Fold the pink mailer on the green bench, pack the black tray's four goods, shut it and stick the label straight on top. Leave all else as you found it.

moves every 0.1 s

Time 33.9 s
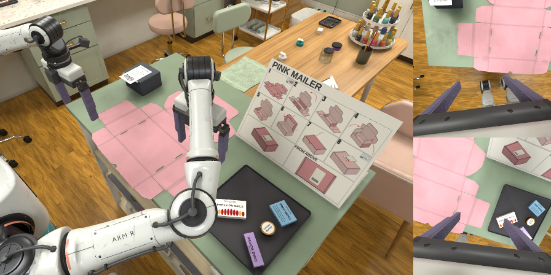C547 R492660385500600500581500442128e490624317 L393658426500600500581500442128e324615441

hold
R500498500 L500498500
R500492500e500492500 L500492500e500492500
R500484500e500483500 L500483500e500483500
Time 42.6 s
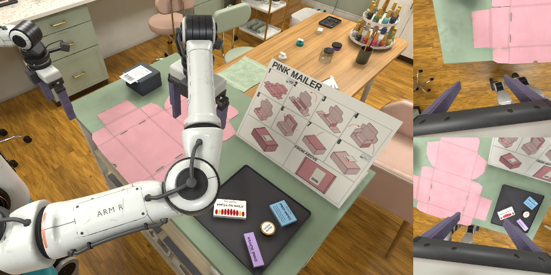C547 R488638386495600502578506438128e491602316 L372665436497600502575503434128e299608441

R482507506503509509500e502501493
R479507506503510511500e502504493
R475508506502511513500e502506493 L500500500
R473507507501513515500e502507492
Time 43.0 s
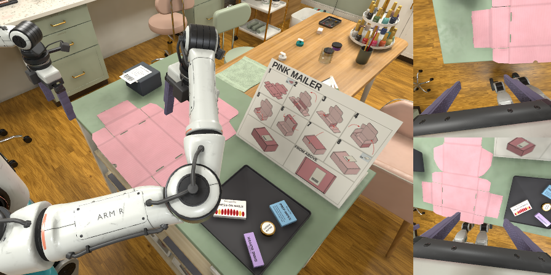C547 R479641388480598507566519427128e491603314 L372665436497600502575503434128e299608441

R470505507501515517500e502506492 Le501502500
R466503507499517519500e502508490
R464499507498519521500e502509491 Le501501499
R463496507496521524500e502509490
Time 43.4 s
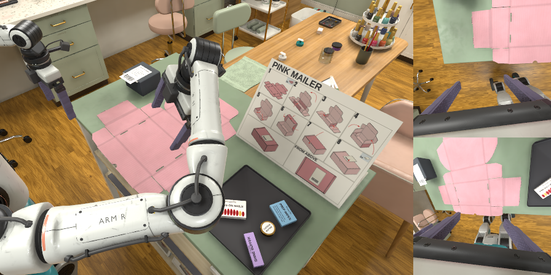C547 R465642391456589515537533413128e492606310 L372665436498600502575503434128e299608442

R463494506493522526500e502509489 Le500502500
R463488507491523528500e502507488
R463485507488524531500e502509488
R466480507484525533500e502508487
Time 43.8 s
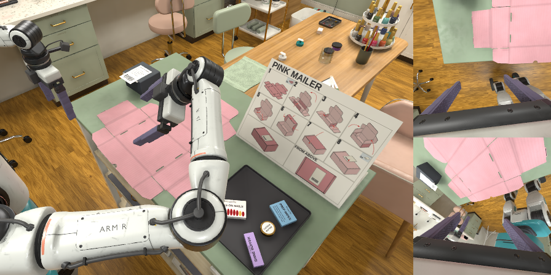C547 R448638394430567524491525404128e493610305 L371665436498600502575503434128e299609442

R471475508481525536500e501509486
R477471510478525538500e501508487
R484469512474524540500
R491469513471523542500
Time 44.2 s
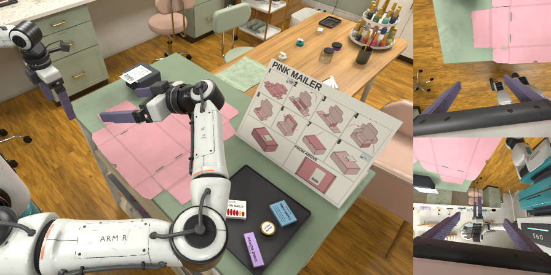C547 R438626398413533537454476414128e493613299 L371665436497600502575503434128e299609442

R500468516468523545500
R509470518466522547500e499506483
R518473523465520549500e499503486
R526476529465520552500e499503489
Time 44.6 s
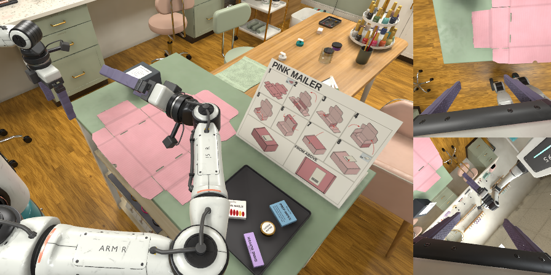C547 R441613407419497558474413459128e493616292 L372665436498600502575503434128e299609442

R533479536466520552500
R535484538469520549500
R533492537472519544500
R531501534474518541500
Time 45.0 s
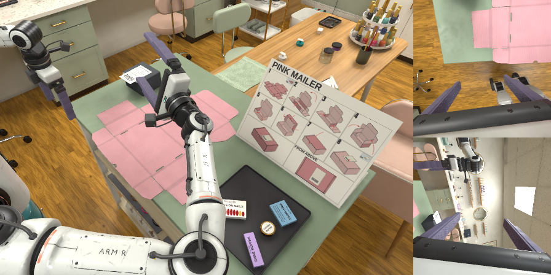C547 R455606423449483584539408505128e493617291 L372665436497600502575503434128e299609442

R528509530475517538500
R523518525475516537500
R518525519475515535500
R513532512474514533500
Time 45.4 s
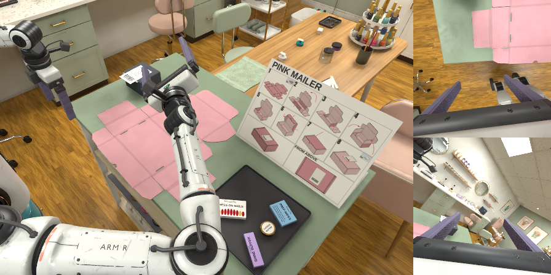C547 R465612433475495597581444518128e493617294 L372665436497600502575503434128e299609442

R506536505474514531500
R501540498474514528500
R496543491473514526500
R492544484473514524500
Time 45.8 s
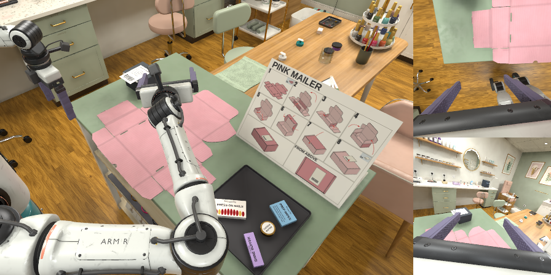C547 R467628434491527596599493511128e493615298 L372665436497600502575503434128e299609442

R489543478473514521500
R486542472473513519500
R484539466474512517500
R483535462474512514500
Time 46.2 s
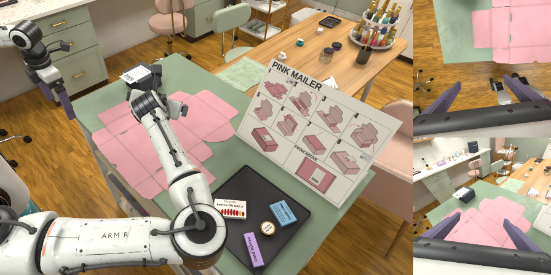C547 R461649421496564576595526483128e493614301 L372665436497600502575503434128e299609442

R483531459474511511500
R484527457475510509500
R486522455477510507500
R488518455478509504500
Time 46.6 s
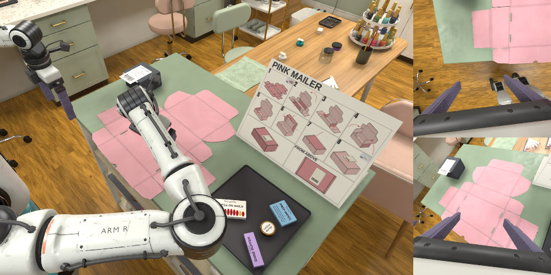C547 R454661403495587549586529457128e493611304 L372665436497600502575503434128e299609442

R490514457479508502500
R492510459481507501500
R494507461483506501500
R496504464484505500500
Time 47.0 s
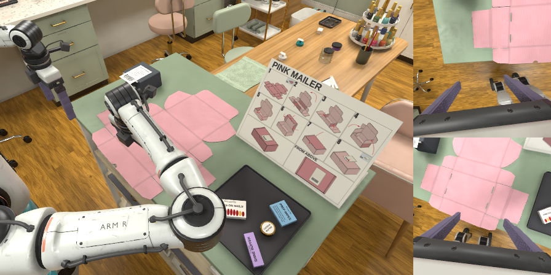C547 R450666384498597523580516441128e493609306 L372665436497600502575503434128e299609442

R497502469486504499500e499499507
R498500473488504498500e499501506
R499500476490503498500
R500499481492502499500
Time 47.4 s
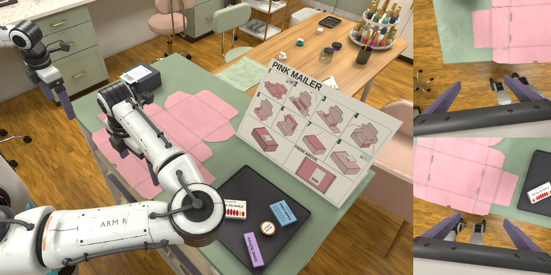C547 R449666373501600507576504435128e493609308 L372665436497600502575503434128e299609442

R500498486493502499500
R500499490495502499500
R500500494
R500500497499500500500
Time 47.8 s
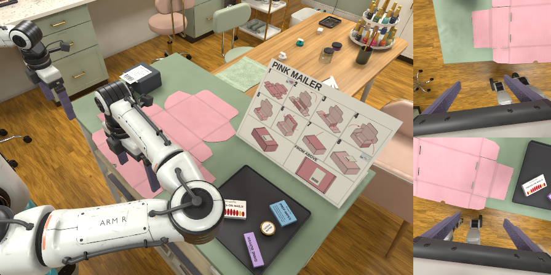C547 R450665367502600498574497433128e493608308 L372665436497600502575503434128e299609442

hold
hold
R500500501500500500460 L500500501500500500460
R500500500500500499460 L500500501501501500460
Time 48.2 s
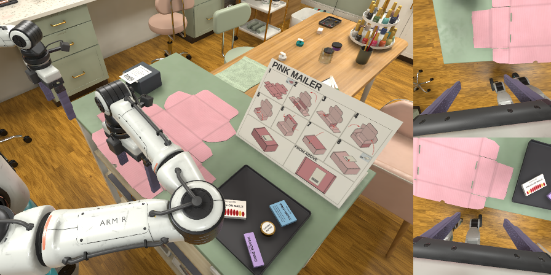C547 R450665367502600498574497433128e493608309 L372665436497600502575503434128e299609442

R499500500500500499460 L500500500501501500460
R499500500500500500460 L500500500500500500500
R500500500500500500460 L500500500500500500460
R501500500500500500460 L500500500500500500460
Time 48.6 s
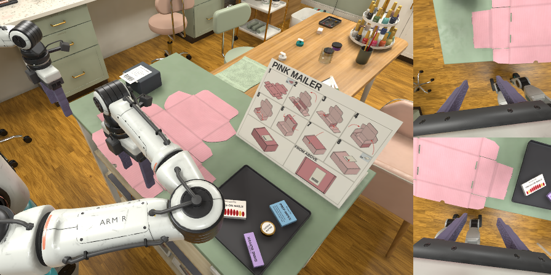C547 R449665367503600498574496433088e493608309 L372665436498600503574504433076e299609442

R500500500500500500460 L500500500500500500460
R500500500500500500460 L500500500500500500460
R500500500500500500460 L500500500500500500464
R500500500500500500460
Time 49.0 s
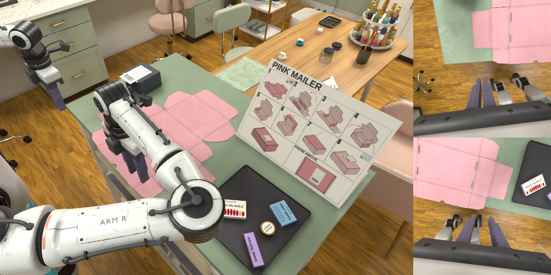C547 R449665367503600498574496433038e493608309 L372665436498600503574504433006e299609442

R500500500500500500472
hold
hold
B504500495
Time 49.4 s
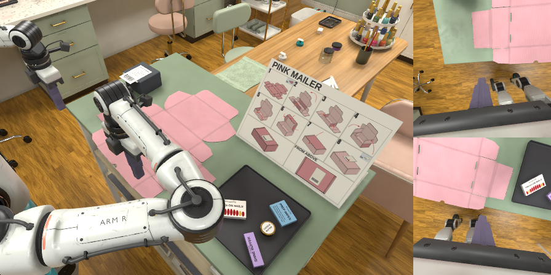C547 R450665367503600498574496433000e493608309 L372665436498600503574504433000e299609442

B515500482
B527499469
L503501501 B532499465
B524499474
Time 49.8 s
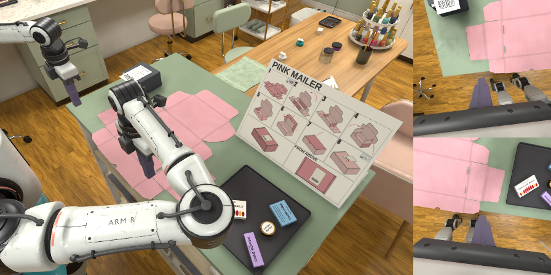C547 R459665367503600497569496428000e497608306 L387665443498600503569504428000e314609453

hold
L497499499
hold
hold
